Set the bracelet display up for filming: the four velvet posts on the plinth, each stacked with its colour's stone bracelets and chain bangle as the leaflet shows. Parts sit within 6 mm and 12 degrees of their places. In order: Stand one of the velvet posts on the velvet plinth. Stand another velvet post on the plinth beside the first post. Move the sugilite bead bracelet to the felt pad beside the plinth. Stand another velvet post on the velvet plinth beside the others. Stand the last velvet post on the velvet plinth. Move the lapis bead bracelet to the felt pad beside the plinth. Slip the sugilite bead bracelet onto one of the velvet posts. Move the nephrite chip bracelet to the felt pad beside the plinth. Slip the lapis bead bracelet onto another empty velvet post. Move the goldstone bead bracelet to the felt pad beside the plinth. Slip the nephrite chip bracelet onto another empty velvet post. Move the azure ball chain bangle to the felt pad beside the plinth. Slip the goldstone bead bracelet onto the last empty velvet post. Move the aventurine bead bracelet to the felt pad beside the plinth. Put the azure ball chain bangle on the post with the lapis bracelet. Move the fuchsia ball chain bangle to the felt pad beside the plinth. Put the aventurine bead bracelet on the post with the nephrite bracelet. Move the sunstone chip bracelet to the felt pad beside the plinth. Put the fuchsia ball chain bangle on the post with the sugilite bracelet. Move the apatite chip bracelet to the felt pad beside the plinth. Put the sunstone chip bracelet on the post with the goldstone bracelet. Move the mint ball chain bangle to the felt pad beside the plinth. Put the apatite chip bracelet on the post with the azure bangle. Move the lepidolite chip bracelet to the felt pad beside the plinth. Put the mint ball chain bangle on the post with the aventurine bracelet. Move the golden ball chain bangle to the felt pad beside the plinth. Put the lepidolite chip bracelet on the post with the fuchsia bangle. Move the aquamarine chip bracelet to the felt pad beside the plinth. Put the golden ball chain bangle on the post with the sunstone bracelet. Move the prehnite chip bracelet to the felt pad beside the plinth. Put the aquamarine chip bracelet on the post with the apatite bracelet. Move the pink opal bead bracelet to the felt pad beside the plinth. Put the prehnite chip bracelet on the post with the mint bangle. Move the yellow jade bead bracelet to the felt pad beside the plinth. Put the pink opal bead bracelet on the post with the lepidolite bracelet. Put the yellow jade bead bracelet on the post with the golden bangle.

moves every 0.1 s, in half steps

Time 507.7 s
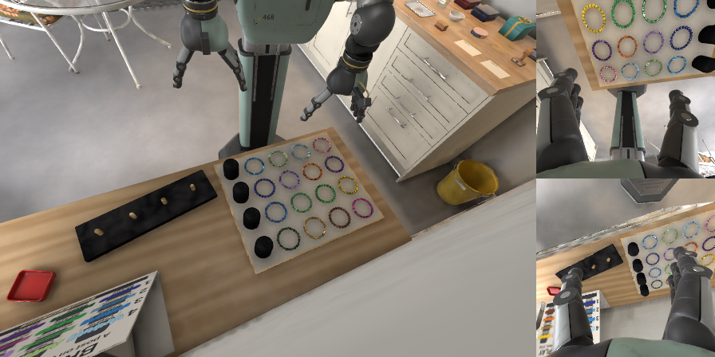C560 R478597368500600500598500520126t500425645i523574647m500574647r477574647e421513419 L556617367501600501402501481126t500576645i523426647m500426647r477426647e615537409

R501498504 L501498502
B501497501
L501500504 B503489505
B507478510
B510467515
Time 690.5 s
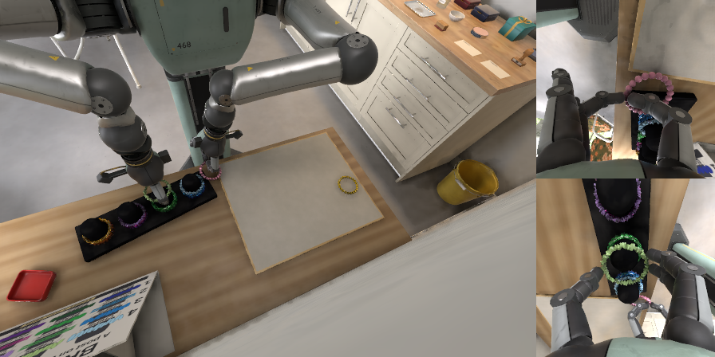C560 R443651324499600502446498584065t500458645i523538647m500541646r477578645e376551324 L468670359475597499544511411003t500512629i523415643m500492631r477422645e555578370

R504496505 L504500505
hold
L504498505
hold
hold
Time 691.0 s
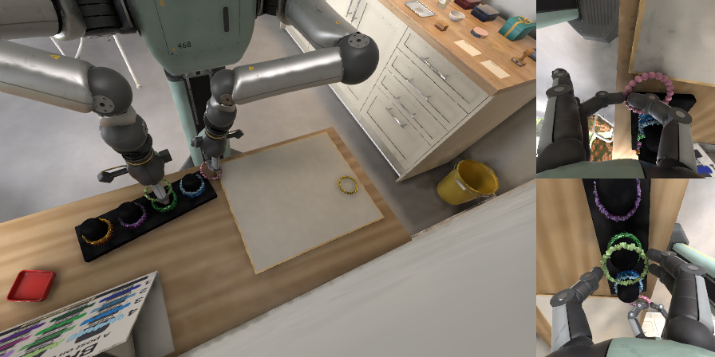C560 R444651324499600501446498584065t500458645i523538647m500541646r477578645e377551324 L469670359475597499544511411003t500512629i523415643m500492631r477422645e556578370

R501514502 L499520498
R503528501 L497538492t500490493i500497498m500515490r500501500
R503532501 L498528494t500496498i500499499m500506497r500501500
R501532502 L502510499t500501500i500499500m500500499r500499500
R499534504 Lt500502501m500500499r500499500
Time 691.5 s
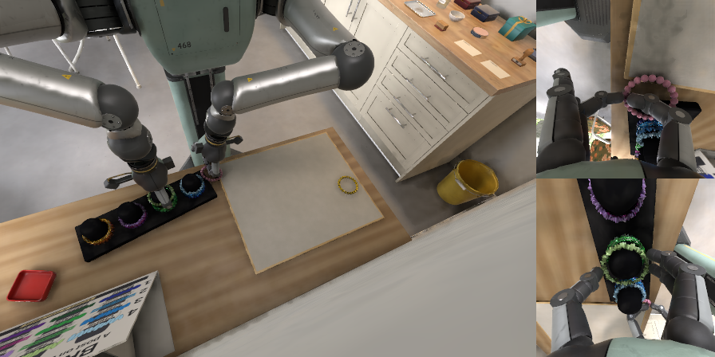C560 R444658324499600502446498584065t500458645i523538647m500541646r477578645e378555322 L469675358475597499543511411003t500511628i523417644m500491632r477422645e555582370

R499534504t500511499i500492499m500491499 L501502504i500498499m500500499
R501522504t500504500i500497500m500497500 Lt500502501m500499500
R501508504t500499500i500501500m500501500 Lt500504501i500498499m500496500r500497499
R501500504 Lt500507500i500493495m500492499r500490495
Ri500501500m500501500 Lm500494499r500486492
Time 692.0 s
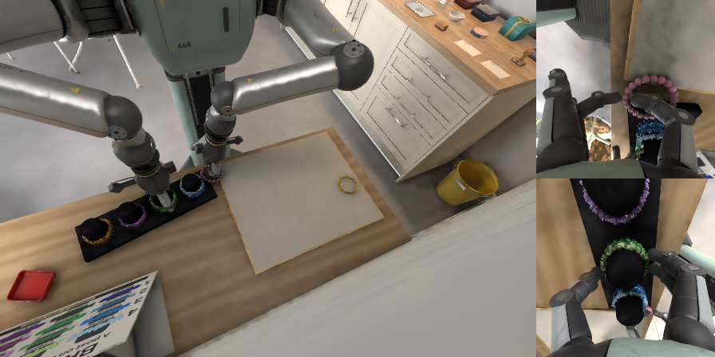C560 R444663324499600502447498584068t500456645i523539647m500542647r477578645e379558321 L469675358475597499543511411014t500517629i523412641m500485631r477415642e555582370

Rt500499500i500501500m500501500 Lt500503500i500489492m500497500r500487492
Rt500497500i500503500m500503500 L501498502t500500499r500488492
Rt500494500i500508500m500505500r500508496 Lt500499500i500493495r500490492
Rt500495500r500514492 Li500492493
Rt500498500m500502500r500515491 Li500496496
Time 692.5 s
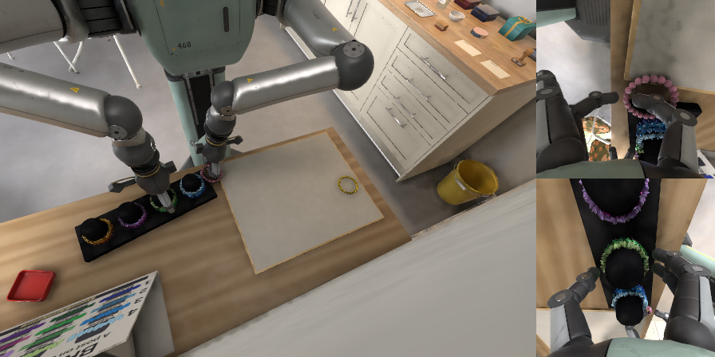C560 R444663324499600502447498584078t500451645i523546647m500547647r477588640e379558321 L469675358475597499543511411017t500518629i523402633m500484631r477401633e555582370

Rr500513491 L501496502i500496497r500496496
Rr500511492 L507478502
Rr500508494 L520462504500502500500i500495495
Rr500505496 L556470502501510497500i500496496r500498498
L591486501502518495500i500496496e563468538
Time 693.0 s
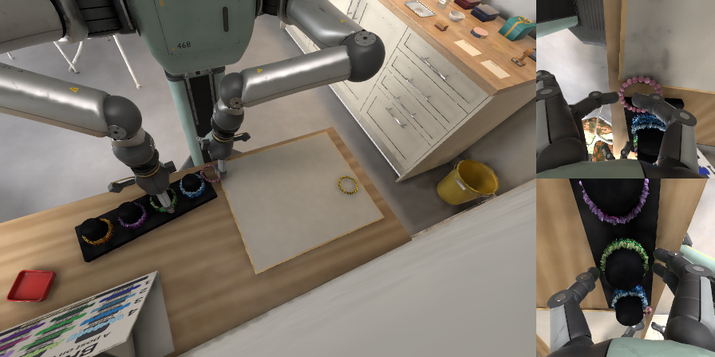C560 R444663324499600502447498584077t500451645i523547647m500547647r477602630e379558321 L474670358476597500541510409016t500518629i523401633m500484631r477401633e560578373

Rr500501499 L608496501502522495500i500498498
R503496501 L612498500502524495500r500498498
R504486505 L610500501502524495500r500495496
R507474508 L610498501502524493500i500498498
R513468513498500501500r500502498e514476504 L609498503502524493500r500494494
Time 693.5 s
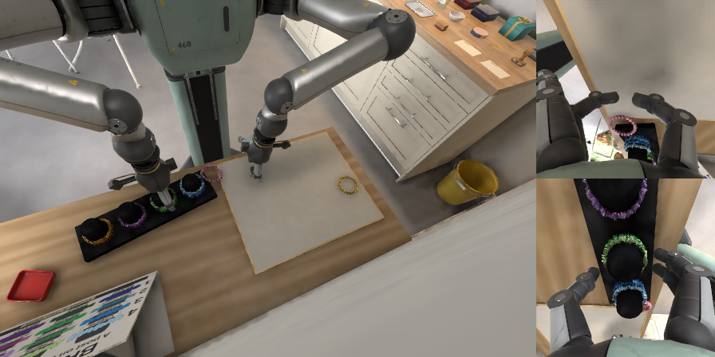C560 R445660325499600501447498585077t500451645i523547647m500547647r477601631e379556321 L507670357482598508518511402016t500518629i523404635m500484631r477400631e577572386

R519466519497500503500 L608498501502524493500r500497497e533476542
R534466531496500506500 L608498501502524493500r500497497
R548468541496500508500 L610496501501524491500
R554480547496500508500 L610498501499524492500
R554492547496500508500 L610498501500524494500
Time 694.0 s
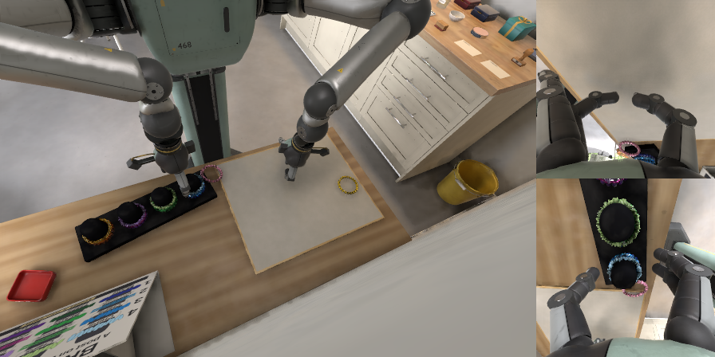C560 R456653334493600498447498585077t500451645i523547647m500547647r477601631e394548320 L536670357490599512497512401016t500518629i523405635m500484631r477400631e586567398

R552502548496498506500e599486498 L608498501500524494500
R552508546496498506500 L608498501499524492500
R549516545496500506500 L606498502499522492500e510484524
R546526543496500506500 L606498502499522492500
R541530539496500506500 L606496500499524492500
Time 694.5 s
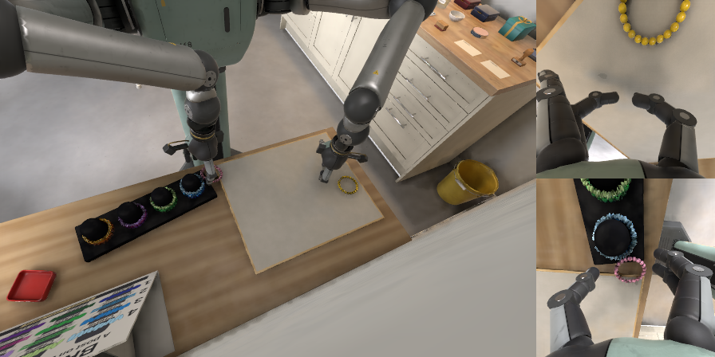C560 R469657346487599494446498584077t500451645i523547647m500547647r477601631e421548320 L566670357499599513476513404016t500518629i523405635m500484631r477400631e591563407

R537528534496500506500 L602496501499524492500
R531524528497500503500 L589498501497520492500
R523520524497500503500 L570498501498516494500
R511512515 L539496502
R503504508 L513496502
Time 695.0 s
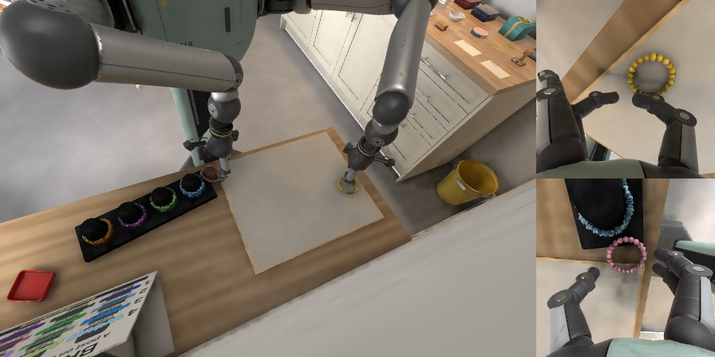C560 R476663352483598491446498584077t500451645i523547647m500547647r477601631e438553323 L586669357504599512463513408016t500518629i523405635m500484631r477400631e593563412

R498500501
hold
hold
hold
hold
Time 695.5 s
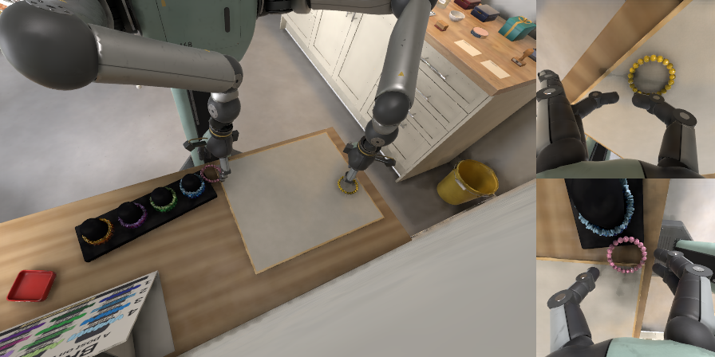C560 R476663352483598491446498584077t500451645i523547647m500547647r477601631e438553323 L586669357504599512463513408016t500518629i523405635m500484631r477400631e593563412

hold
R496500499 L496498499
R494500500 L493498498
hold
hold
hold
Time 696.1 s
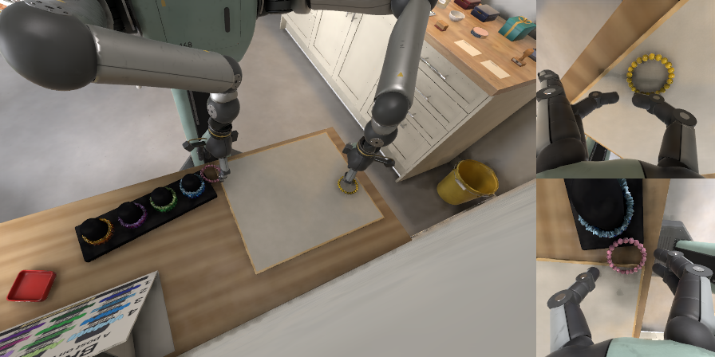C560 R476663352483598491446498584077t500451645i523547647m500547647r477601631e438553322 L585669357505599512463513408016t500518629i523405635m500484631r477400631e593563412

R492512501 L508508499
R488526502 L517522494499502498500
R490536501 L517532494
R492538501t500501500i500498500m500498500r500502498 L511536494t500498500i500493494m500502500r500498498
R494526502t500505500i500495500m500495500 L506524498t500495500m500506500
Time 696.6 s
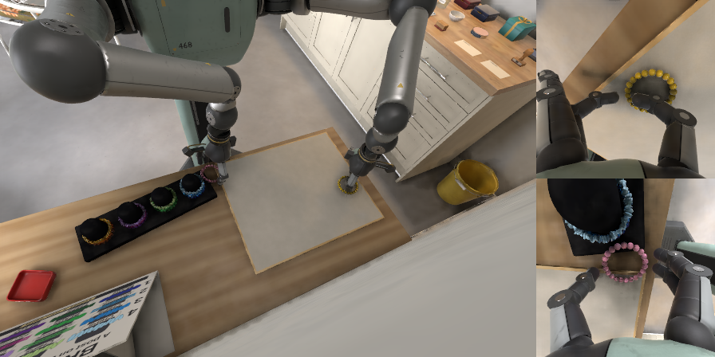C560 R474670351483598491447498584077t500452645i523547647m500547647r477601631e439558321 L589676355505599512462513408016t500517629i523404635m500484631r477400631e593566409

Rt500508500i500491500m500492500 L501508502
R497500503t500511500i500490500m500490500r500502498 L499500503t500496500m500506499
Rt500509500i500495500m500495500 L497500503t500497500m500506499
Rt500498500i500499500m500501500 Lt500497501m500505500
Rt500504500i500497500m500496500r500502498 Lt500500499m500504498
Rt500510499i500492499m500491499r500499501 Lt500499498i500500499m500505496r500499499
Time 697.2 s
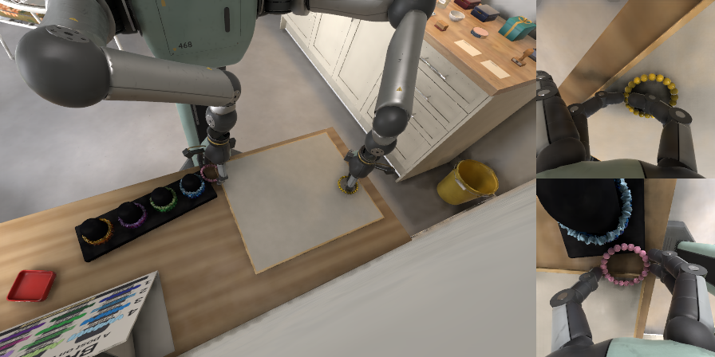C560 R474672352483598491446499584068t500456645i523539647m500543647r477600632e439559321 L589677355505599512462513408004t500512629i523400631m500491631r477400632e593567409

Rt500515498i500490499m500488499r500495504 Lt500497498i500501500m500507496r500500499
Rr500493505 Li500501500m500506498r500501500
Rt500515498i500489499m500487499r500493505 Li500499499m500505498
R498496501r500493505 L496496501
R501486502r500493504 L488480502500498500500
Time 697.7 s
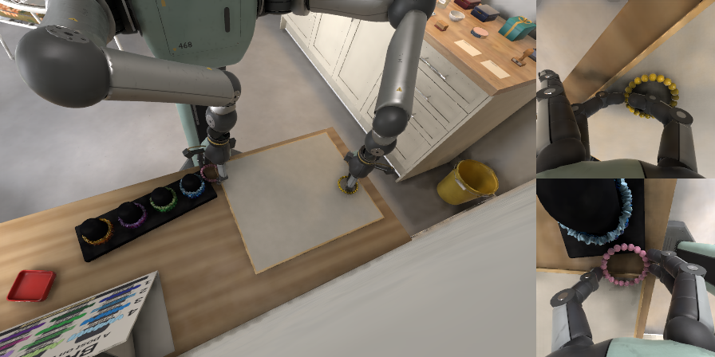C560 R474671352483598491446498584065t500458645i523538647m500541647r477591638e439559321 L589677355505599512462513408003t500513628i523405636m500492631r477406636e593567409

R501470504r500493504e498474507 L471464501501496502500e495478498
R499454503 L436466503501488504500
R493442498r500494503 L404478503501480504500t500496498i500498498m500507497r500497497
R486436490503500497500e453448503 L387486504502478506500
R477434482504500494500e438432510 L387488503503478508500t500494497i500498499m500508495r500497498
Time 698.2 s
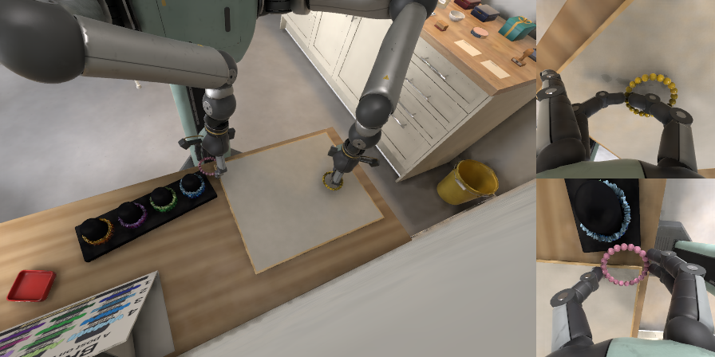C560 R474659351484598492446499584065t500458645i523538647m500541647r477582643e433549323 L570671356500599513474513404003t500513629i523407637m500492631r477407637e591564407

R464442474504500494500r500496502e427442508 L389490502501476508500m500509495r500497498
R454452465502500495500 L386492505500476506500t500493496i500498498m500510494
R446472459503500497500 L388496506500476506500
R440488455503500497500 L387498503501476508500t500492495i500503502m500512493r500501500
R440498453502500495500 L389500502501478508500t500491495i500505504r500502501e476510462
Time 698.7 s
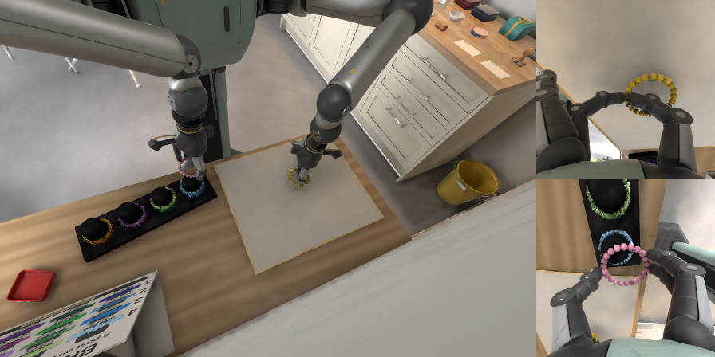C560 R461649341489599495446498584065t500458645i523538647m500541647r477578645e410540323 L540670357492599513495512401003t500513629i523405636m500492631r477405636e587567400

R440500453502500495500 L387498504500478506500i500506504m500513492r500502501
R438500454503500497500 L388498506498476507500t500490494i500503502m500514491r500506504
R440500455503500497500 L390498506498476507500
R440500455502500495500 L388500506499476509500t500490493i500502501m500515490r500506504
R440502455502500495500 L390498506499476509500
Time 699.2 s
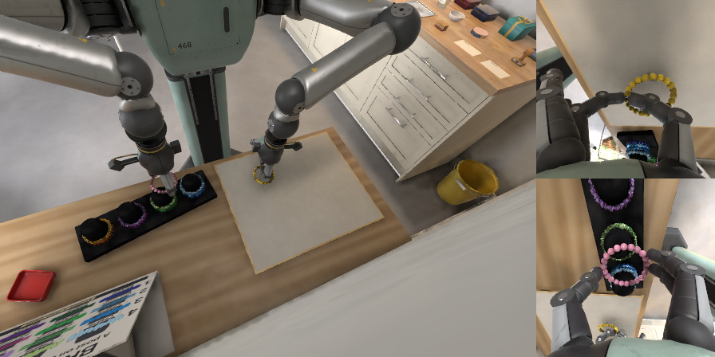C560 R445649328494600498446499584065t500458645i523538647m500541647r477578645e384545324 L510670358484598509516512402003t500512629i523411639m500492631r477412640e579571388

R440504453503500497500 L390498506498476507500t500489493i500504502m500517489r500504502e450518452
R440504453503500497500 L390500506498478505500t500488492i500504502e447512448
R443502456501502497500 L388500506498478507500i500505502m500518488r500504502
R449502460501502497500 L393498507498478507500t500487491i500505503m500519487r500504502
R459502467501500497500 L407498506496480506500i500505502r500505502
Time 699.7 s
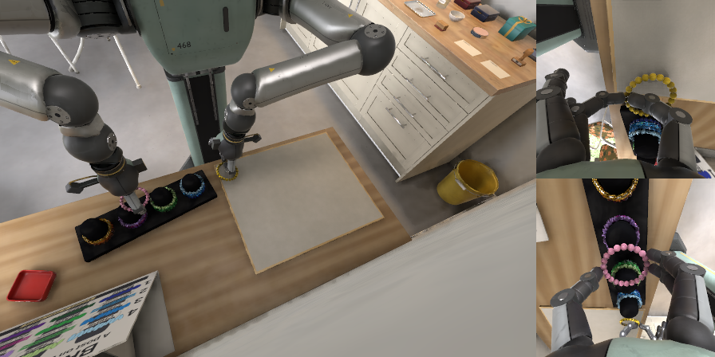C560 R429650315498600501446498584065t500458645i523538647m500541647r477578645e365552330 L479670359477597503537512408003t500512629i523418643m500492631r477417643e563576375

R468500475501500497500 L428498505497484503500
R480500486 L457498504499490503500
R492498494 Li500501501r500502501
L501500502
hold
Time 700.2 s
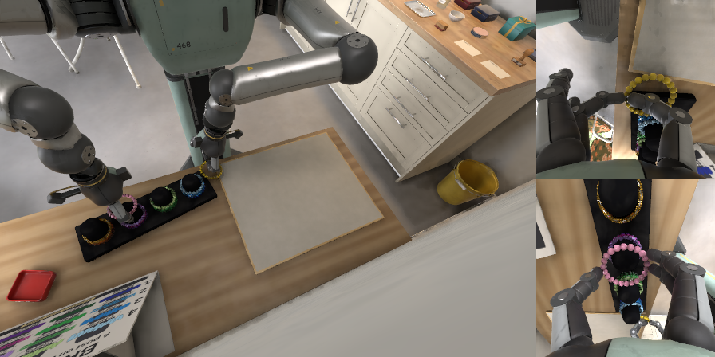C560 R424651310499600502446498584065t500458645i523538647m500541647r477578645e360554332 L469670359475597500544511411003t500512629i523421645m500492631r477422645e556578370

hold
hold
hold
hold
R504498505 L503498503
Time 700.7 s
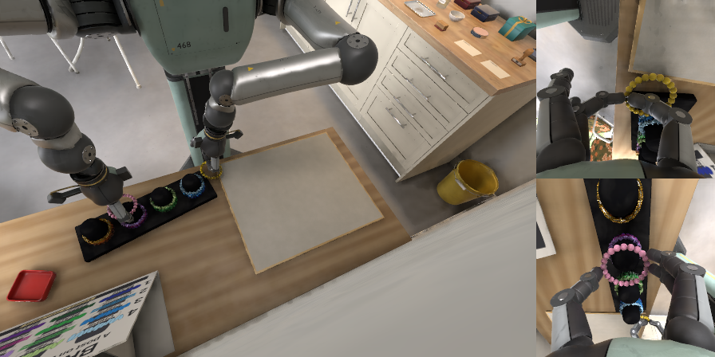C560 R424651310499600501446498584065t500458645i523538647m500541647r477578645e360554332 L469670359475597500544511411003t500512629i523422645m500492631r477422645e556579370

L506498504
R504498505
hold
hold
hold
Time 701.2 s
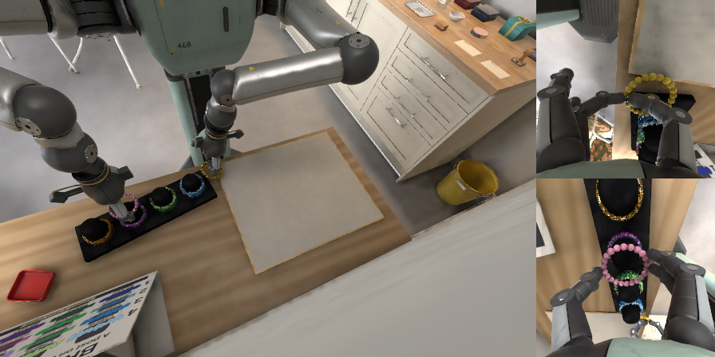C560 R425651311499600501446498584065t500458645i523538647m500541647r477578645e360554332 L469670359475597500544511411003t500512629i523422645m500492631r477422645e556579371

R498512501 L498520501498500501500
R497526499 L495538498t500490493i500501500m500515491
R498532501 L496532499t500496498i500501500m500505498
R501532502 L498512501t500501500i500499500m500500501
R501532504 Li500499500m500500499
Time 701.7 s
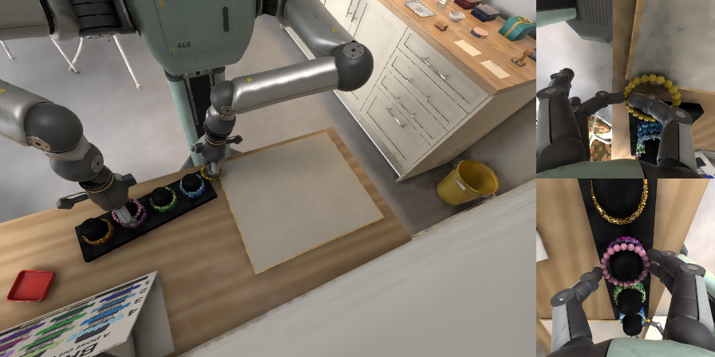C560 R425659310499600502446498584065t500458645i523538647m500541647r477578645e361557330 L468676358475597499544511411004t500512629i523421645m500491632r477422645e555583370

R501532504t500511499i500492499m500491499 Lt500502500m500499499
R501522502t500504500i500497500m500497500 Lt500502500m500499499
R501508502t500499500i500501500m500501500 Lt500504500m500497499
Lt500507500i500492496m500492499r500492496
Rt500499500i500501500m500501500 L501498502t500505500i500486492m500493500r500486492
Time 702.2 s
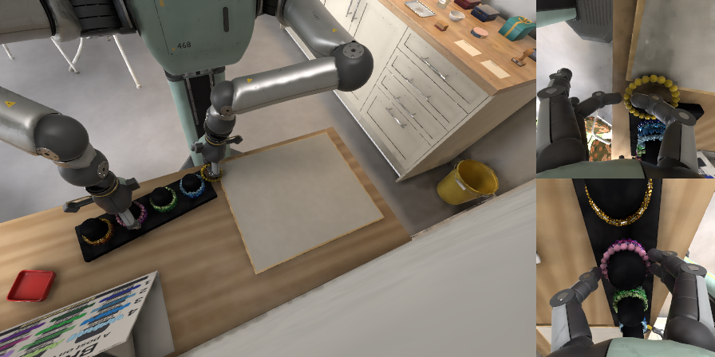C560 R425663310499600501446498584069t500456645i523539647m500543647r477578645e362560329 L468676359475597499544511411014t500518629i523417643m500486630r477418643e555583370

Ri500501500 Lt500502500i500486492m500496500r500486492
Rt500497500i500503500m500503500 Lt500499500i500488492r500487492
Rt500494500i500508500m500505500r500508496 Li500491493r500490493
Rt500495500i500507500r500514492 Lr500491493
Rt500497500m500502500r500519488 Li500496497
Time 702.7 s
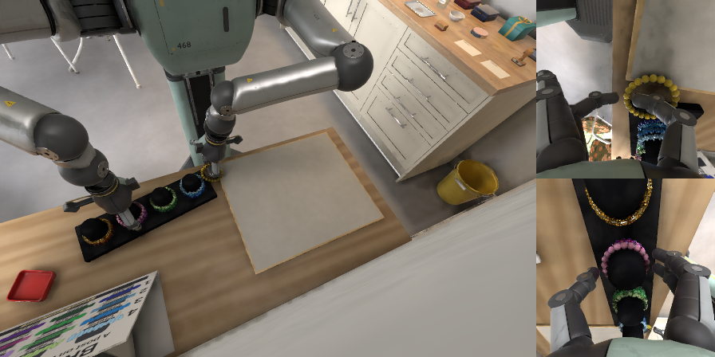C560 R425663310499600501446498584078t500451645i523546647m500547647r477588640e362559329 L468676358475597499544511411016t500518629i523403634m500484630r477400631e555583370

Rr500513491 L503496501i500493494r500496497
Rr500511492 L505480502i500496496
R501496504 L513462502500502500500i500497497
R510482509r500504496 L544458498501506496500e529456516
R524468519498500501500 L575464491499512492500
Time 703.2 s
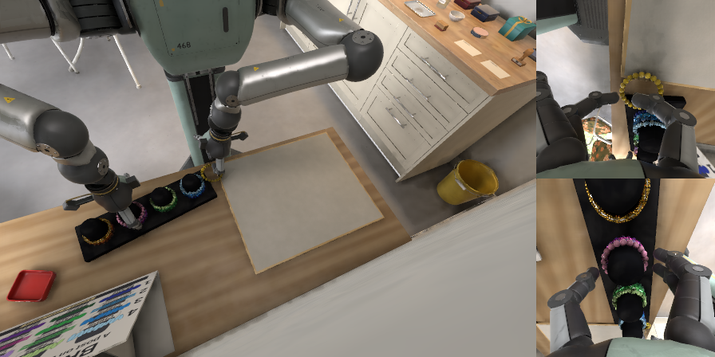C560 R426661311499600501446498584078t500451645i523547647m500548647r477601631e362559329 L475669357477597500541509409016t500518629i523398629m500484630r477397629e558577372

R550466540497500503500r500502498 L594470489499516492500
R573470560496500506500 L598474490501518491500
R585474568494498508500 L599476487501518489500
R585476568494500508500 L597474486498516488500
R583480569496500508500e619464477 L595474489498516488500
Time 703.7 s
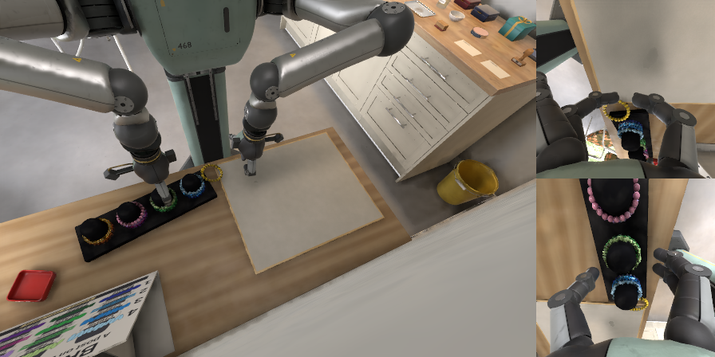C560 R446653327493600497446499584078t500451645i523547647m500548647r477601631e382551322 L502662353486599502526506404016t500518629i523397629m500484630r477397629e572568382

R583484571496500506500e626466485 L594474491499516490500
R585490570496500506500e630476492 L594474489497516491500
R585500570496500506500e635490500 L597474488496518489500e528464539
R582518567496500506500e639506505 L597474488496518489500e516450541
R574534562496500506500 L593474487497516491500e515452539
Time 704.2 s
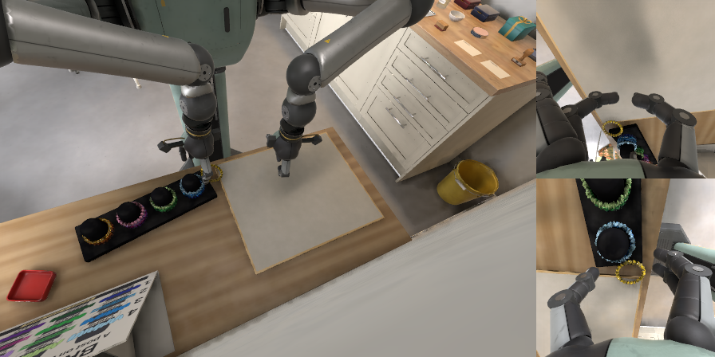C560 R468655346486599492446499584078t500451645i523547647m500548647r477601630e419545321 L528655350496600501511502401016t500518629i523397629m500484630r477397629e581557394

R559546550498500505500 L579476490497514491500
R541548535497500503500 L561482494497510492500
R519530519 L535490497
R504510507500498500500 L510494499
L498496501501500497500
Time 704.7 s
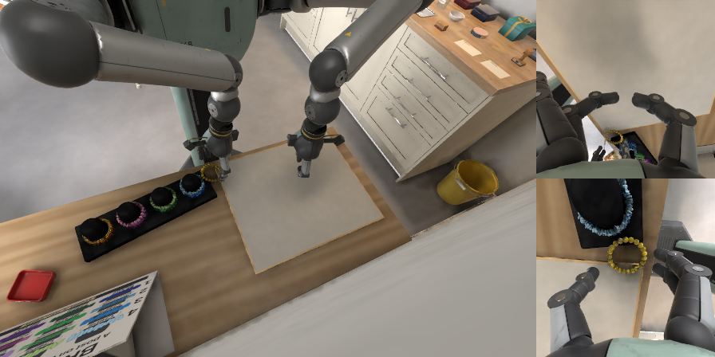C560 R476663352483598491446498584078t500451645i523547647m500548647r477601630e438552323 L540652348499600500505500400016t500518629i523397629m500484630r477397629e584553401

hold
hold
hold
hold
hold
R496500501 L496498501
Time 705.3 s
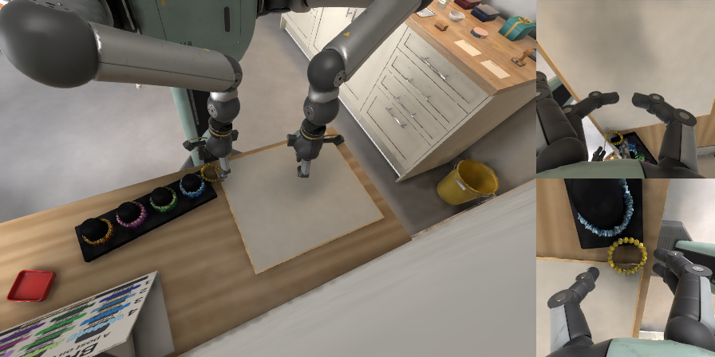C560 R476663352483598491446498584078t500451645i523547647m500548647r477601630e438552323 L540652348500600501505501400016t500518629i523397629m500484630r477397629e583553400

R494500500 L494498500
hold
hold
hold
R496514501
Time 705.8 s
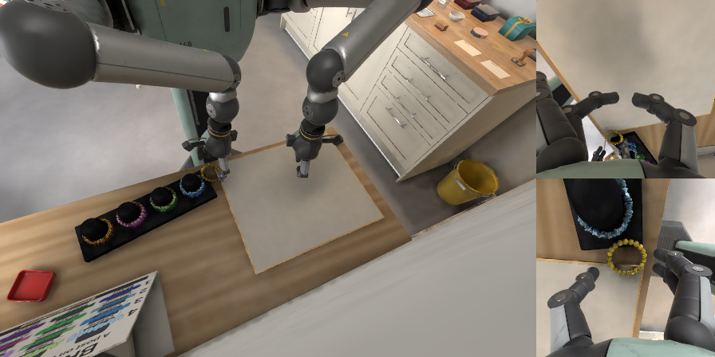C560 R476663352483598491446498584078t500451645i523547647m500548647r477601630e438552323 L539652348500600501505501400016t500518629i523397629m500484630r477397629e583553400

R492528503
R492536503
R494538502t500501500i500499500m500499500r500501499
R495526504t500505500i500495500m500495500
R497510503t500508500i500492500m500492500
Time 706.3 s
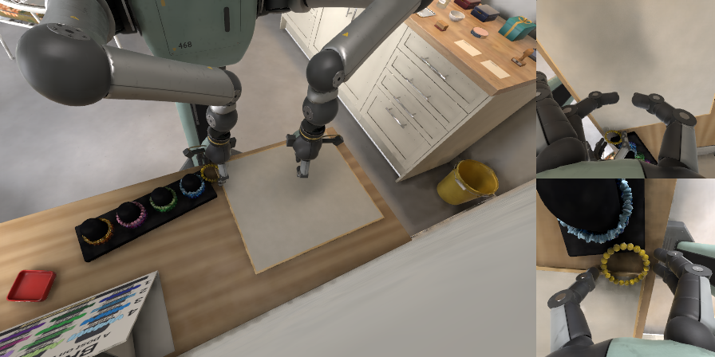C560 R475672352483598491446498584076t500452645i523546647m500546647r477601631e440559321 L539652348500600501505501400016t500518629i523397629m500484630r477397629e583553400

Rt500511500i500490500m500489500r500502498
Ri500495500m500495500
Rt500498500i500495500m500501500
Rt500502500i500498500m500497500
Rt500508499i500494499m500492499r500500499
Rt500514499i500491499m500489499r500497503
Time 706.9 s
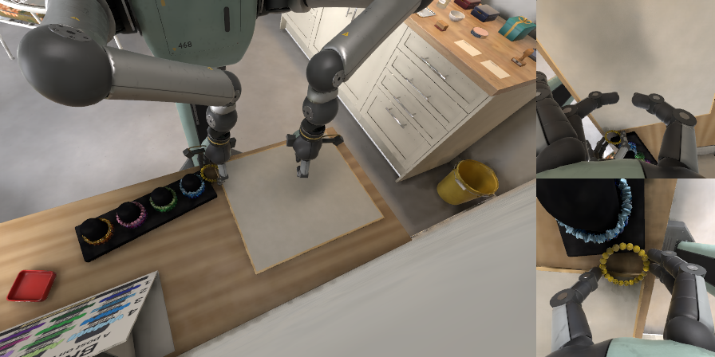C560 R474672352484598491446499584067t500456645i523538647m500541647r477599632e440559321 L539652348500600501505501400016t500518629i523397629m500484630r477397629e583553400

Rt500515498i500490498r500494505
Rt500515498i500490499m500488499r500494504
R499496503r500494504
R501478504r500495503
R501454502499502498500r500493504
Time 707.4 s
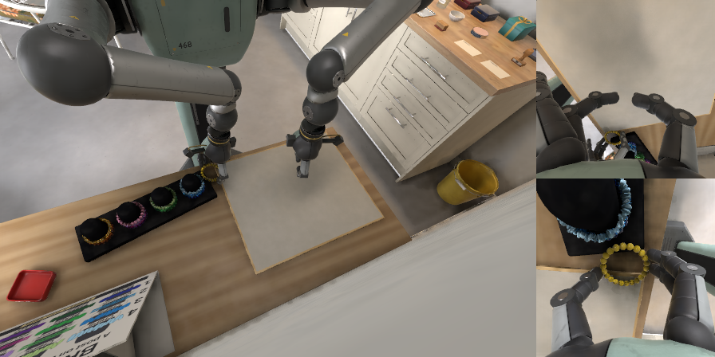C560 R475670352483598491446498584065t500457645i523538647m500541647r477590639e440558322 L539652348500600501505501400016t500518629i523397629m500484630r477397629e583553400

R495426498501502497500e461446503
R482412489503500497500r500493504e436434503
R461416473504500494500r500494503
R442434459
R427462447503500497500r500496502
